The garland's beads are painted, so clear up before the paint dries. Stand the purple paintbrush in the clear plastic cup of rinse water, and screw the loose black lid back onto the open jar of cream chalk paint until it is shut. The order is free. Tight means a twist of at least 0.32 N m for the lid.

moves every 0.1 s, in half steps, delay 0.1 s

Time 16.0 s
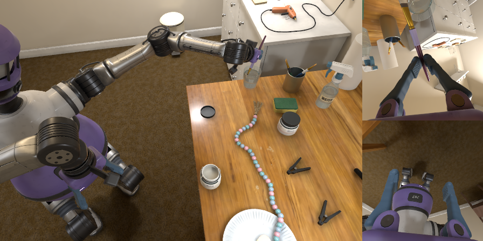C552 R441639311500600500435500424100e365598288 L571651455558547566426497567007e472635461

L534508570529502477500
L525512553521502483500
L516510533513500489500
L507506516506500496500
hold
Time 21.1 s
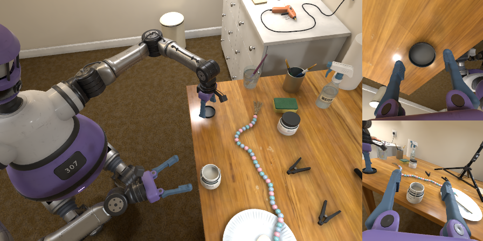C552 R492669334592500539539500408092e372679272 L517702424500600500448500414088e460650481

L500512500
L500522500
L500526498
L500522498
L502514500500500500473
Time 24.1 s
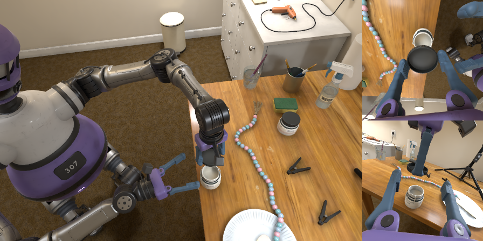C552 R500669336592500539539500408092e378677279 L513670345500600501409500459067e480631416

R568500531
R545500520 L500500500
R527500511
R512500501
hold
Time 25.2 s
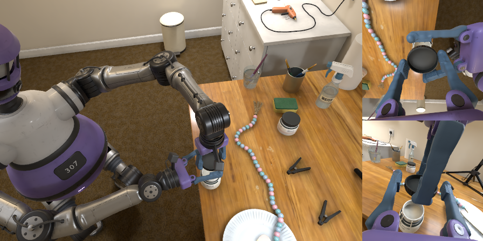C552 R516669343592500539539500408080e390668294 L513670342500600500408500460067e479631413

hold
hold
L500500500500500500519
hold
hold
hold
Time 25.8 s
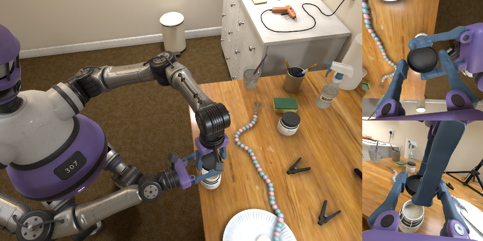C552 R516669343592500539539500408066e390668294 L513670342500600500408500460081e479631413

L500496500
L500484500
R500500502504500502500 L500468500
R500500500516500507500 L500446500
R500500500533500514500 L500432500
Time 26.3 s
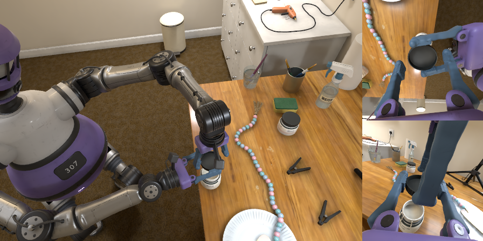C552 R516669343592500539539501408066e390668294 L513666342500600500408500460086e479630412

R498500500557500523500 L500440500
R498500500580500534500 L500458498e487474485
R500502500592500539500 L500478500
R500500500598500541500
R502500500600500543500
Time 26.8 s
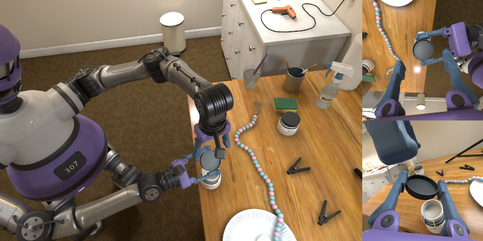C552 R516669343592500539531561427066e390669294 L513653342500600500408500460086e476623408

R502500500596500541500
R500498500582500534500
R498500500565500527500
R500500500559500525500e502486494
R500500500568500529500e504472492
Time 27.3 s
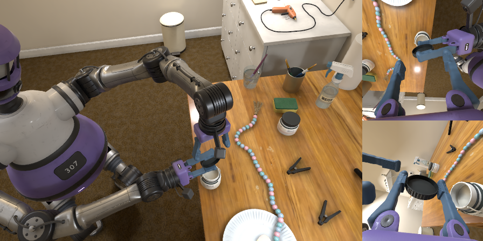C552 R516669343592500539500600499066e390670295 L513653342500600500408500460086e476623409

R500500498584500536500
R500500500596500541500
R500500500600500543500
R500500500596500541500 L500504500
R500500500594500539500 L500514500
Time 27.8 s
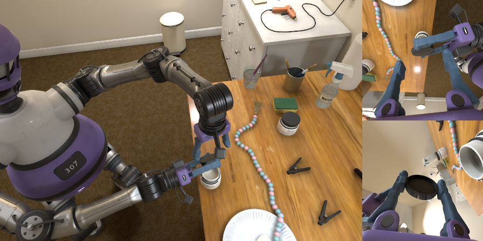C552 R516669343592500539470564570066e390667294 L513653342500600500408500460086e476623409

R500500500578500532500 L500528500
R500500502555500523500 L500540500
R500500500533500514500 L500542500
L500534502
L500520500
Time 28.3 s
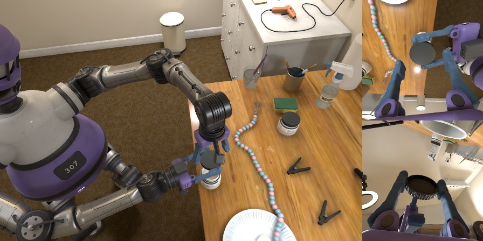C552 R516669343592500540460500592066e390668294 L513661342500600500408500460086e478627411

hold
hold
hold
L500506500500500500497
L500514500
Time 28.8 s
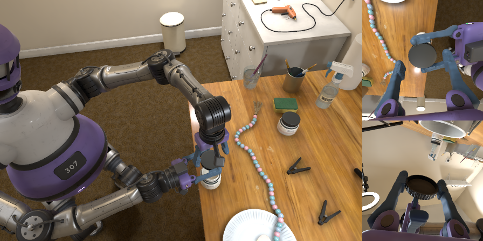C552 R516669343592500540460500592066e390668294 L513664342500600500408500460086e478628412

L500522500
L500524498
L500520498
L500512500
hold
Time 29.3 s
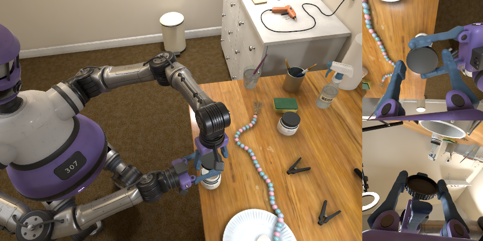C552 R516669343592500540460500592066e390668294 L513669342500600500408500460083e479631412

L500502500
L500500500500500500472
L500500500
hold
hold
hold
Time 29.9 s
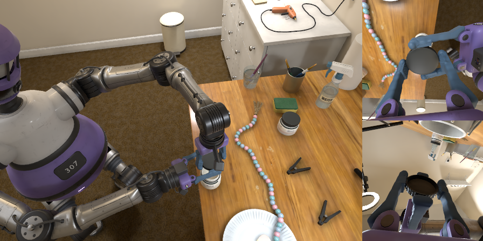C552 R516669343592500540460500592066e390668294 L513670342500600500408500460067e479631413

hold
hold
hold
R500500500500500500534
hold
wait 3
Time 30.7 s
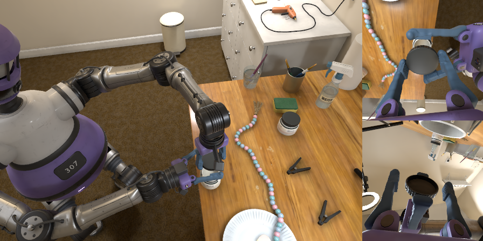C552 R516669343592500539461500592100e390668294 L513670342500600500408500460067e479631413

hold
R498508500
R496522500498500504500
R494546498497500510500
R492570498491500520500
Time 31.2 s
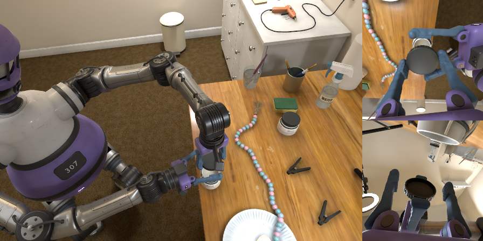C552 R515672343592502540460500592100e390668294 L513670342500600500408500460067e479631413

R494588498487500529500 L500502500500492500500
R498592496489500527500 L500506500500478500500
R502588498493500518500 L500514500500456500500e500498502
R504576502497500510500 L500520500500430500500e502500502
R504552504 L500524502500412500500e502504506
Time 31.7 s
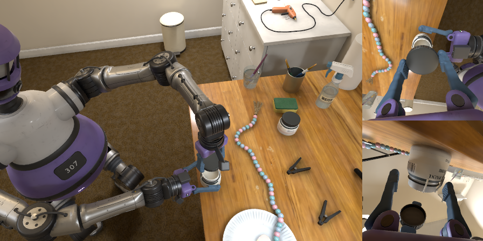C552 R514696343589523539460500592100e391664296 L513672342500600500421500439067e479631413

R502532502 L500526502500404500500e502506506
R500516500498502500460 L500528502500398500500e502506506
R500506500500502500460 L500528500500398500500e502506506
R500500500500500500460 L500526500500398500500e502506504
R500500498500500500477 L500524502500398500500e502506504
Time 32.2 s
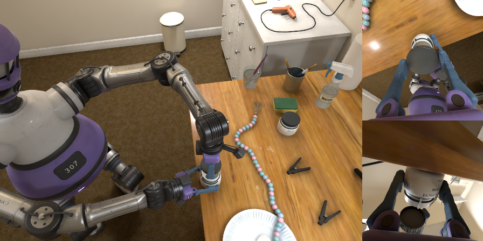C552 R515702343589524538461500592074e391670299 L513679342500600500502500400067e480632414

L500522500500398500500e500508506
L500520500500398500500e500504504
L500518500500402500500e500500502
L500516500500406500500e500500502
L500512502500420500500e500500504
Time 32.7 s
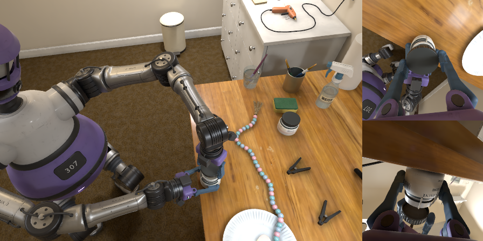C552 R515702343589524538461500592074e391671299 L513685342500600500583500444067e480634415

L500510502500444500500
L500504500498468498500
L500502500500486500500
L500500500500496500500
hold
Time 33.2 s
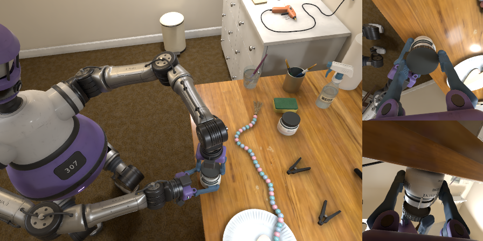C552 R515702343589524538461500592074e391671299 L513686342500600500598500478067e480634416

hold
L502508498500500506500
L506516498502500510500
L504520498503502514500
L500518498503502514500
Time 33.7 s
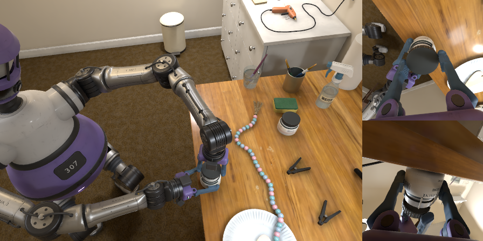C552 R515702343589524538461500592074e391671299 L514689342495600501597505478067e480635414

L500512502502500508500
L500508500
L496504500
L494504502500500498500
L496504502500500494500
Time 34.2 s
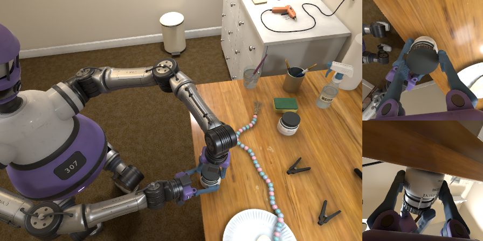C552 R515702343589524538461500592074e391671299 L513691342490599502597510478067e480638411

L500506500497500488500
L502506500497500486500
L502506500497500488500
L500506500498500494500
L502504500
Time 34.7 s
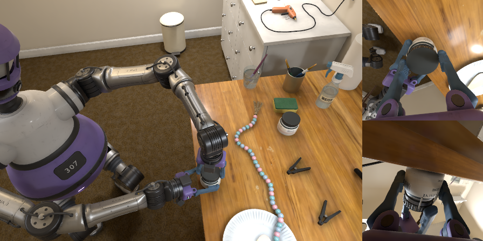C552 R515702343589524538461500592074e391671299 L513693342500600500598500478067e481637415

L502504500
hold
hold
L500504502500514500500
L500506502500540500500
L500506502500566500500
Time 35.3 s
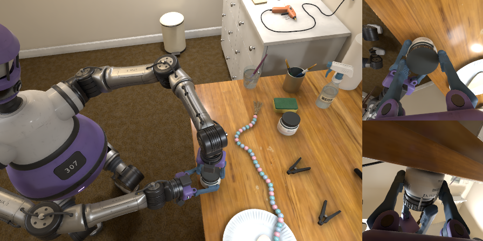C552 R515702343589524538461500592074e391671299 L513693342500600500597500474067e481637416

L502506500500584500500
L502506500502592500500
L502506500502594500500
L502506502500596500500
L502506502500596500500
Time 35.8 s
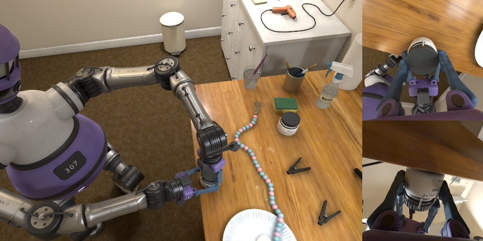C552 R515702343589524538461499592074e391671299 L513693342500600500552500415067e481640416

L502506502500596500500
L502506500502594500500
L502506500502594500500
L502506500502596500500
L502506500500596500500
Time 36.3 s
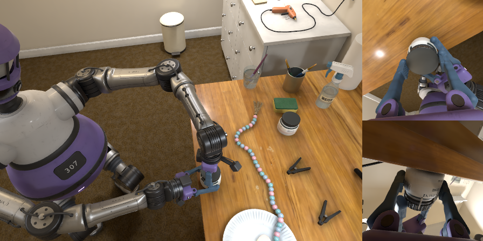C552 R515702343589524538461499592074e391671299 L513693342500600500467500406067e482642416

L502506500500596500500
L502506500502596500500
L502504500502596500500
L500506500500596498500
L500506500500594498500
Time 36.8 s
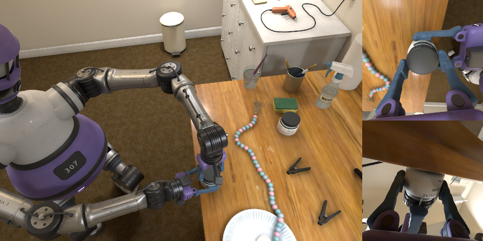C552 R515702343589524538461499592074e391671299 L513693342499600500406500467067e482644416

L500506500500594500500
L500504498500596500500
L500504500500596500500
L500506498500596500500
L500506500500596500500
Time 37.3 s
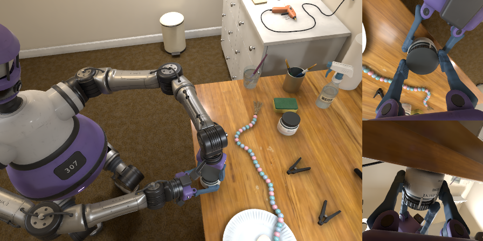C552 R515702343589524538461500592074e391670299 L513694342500600500415500552067e482646416

L500506500500596500500
L500506500500594500500
L500506500500584500500
L498506500500572500500
L498506500500560500500
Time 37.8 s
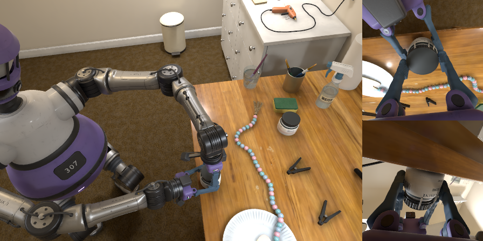C552 R515702343589524538461500592074e391670299 L513694342500600500483500599067e482648415

L500506500500550500500
L500508500500538500500
L498508500500530500500
L498508500500522500500
L498508500500514502500
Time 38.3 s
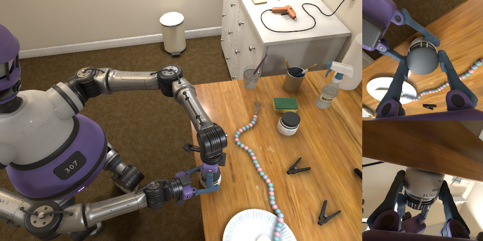C552 R515702343590524537462500593074e391670299 L514694342501600500522500598067e482648415

L498508500500510502500
hold
L498508500500510502500
L498508500500510502500
L498508500500510500500
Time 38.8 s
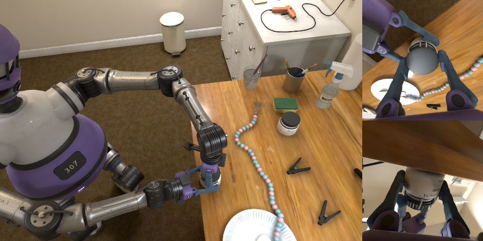C552 R515702343590524536463500593074e391670299 L513694342500600500527500596067e482648415

L500508500500510500500
L500508500500510502500
L498510500500508502500
L498510500500510502500
hold
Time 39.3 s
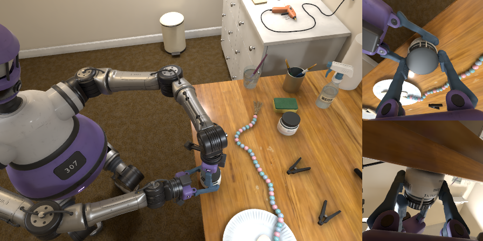C552 R515702343590524536463500593074e391670299 L514694342501600500529500596067e482648415

L498510500500512500500
L498510500500516500500
L498510502500516502500
hold
L498510500500510502500
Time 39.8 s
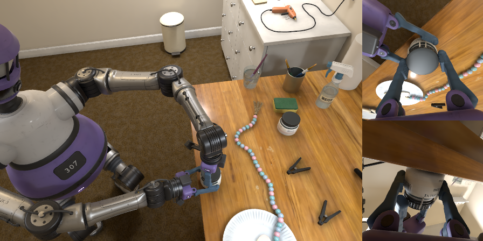C552 R515702343590524536463500593073e391669299 L514694342501600500534500594067e482648415

L498510500500512502500
hold
L498510500500510500500
R498500502 L498512500500510500500
L498510500502510502500
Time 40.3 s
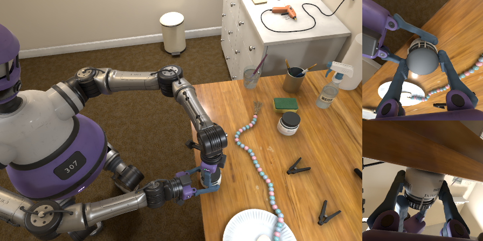C552 R515702343590524536463500593073e391669299 L514694342501600500537500593067e482649416

L498510500502510502500
L498510500500510502500
L500510500500510500500
L500510500500510500500
hold
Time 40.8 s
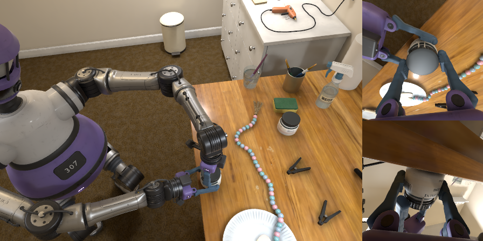C552 R515702343590524536463500593073e391669299 L513694342501600500540500592067e482649415

L498510502502508502500
hold
hold
L500502500500500500500
hold
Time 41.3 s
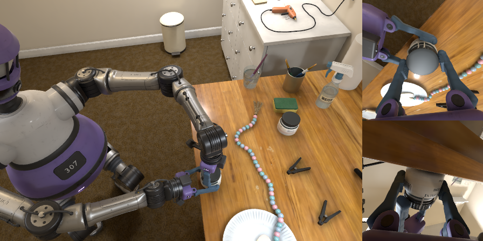C552 R515702343590524536463500593073e391669299 L514694342500600500541500591067e482649416

hold
hold
R498500502500496500524 L500502500500502500519
hold
hold
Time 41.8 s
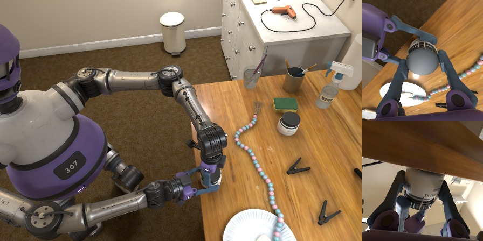C552 R515702343590524537462500592075e391671299 L514694342501600500540500592069e482649416

hold
R498500498 L500498500500502500500
R488498495 L500492500500504500500
R475494489 L498480500500506502500
R457490482 L498456500
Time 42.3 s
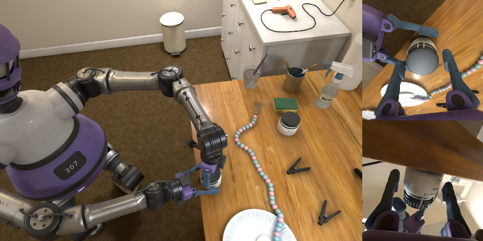C552 R514702343589524538461500592097e390670297 L514694342501600500542500591086e482648416

R439486475 L500436500
R426476468 L500422498
R422466466 L500424500
R426458470 L500440500
R437454475 L500462500
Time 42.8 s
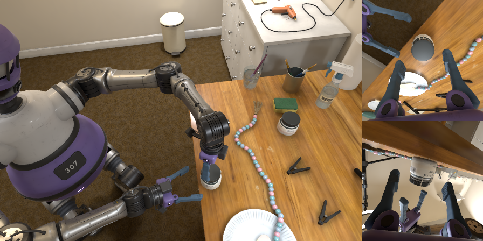C552 R497696335589524538461500592097e382655278 L513677342500600500543500590086e481642413

R455462480 L500482500
R471474487
R488486495
hold
R500500502
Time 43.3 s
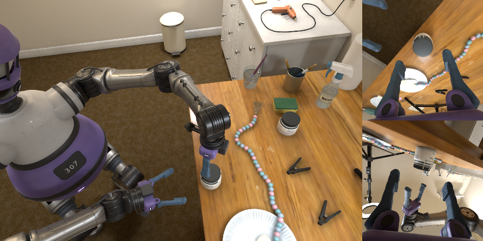C552 R486688331589524538461500592097e375643269 L513671342500600500543500590086e481639412

hold
hold
hold
hold
hold
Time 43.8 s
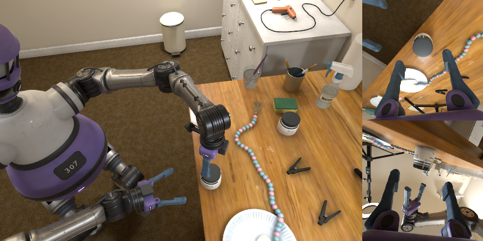C552 R486688331589524538460500592097e375643269 L513672342500600500543500590086e481639412

hold
hold
hold
hold
hold
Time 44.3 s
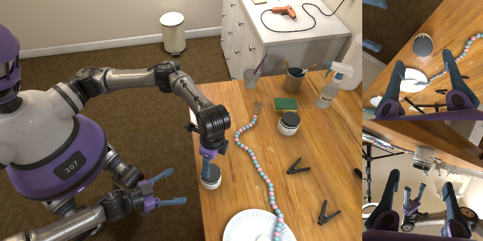C552 R486688331589524538460500592097e375643269 L513672342500600500543500590086e481639412

done
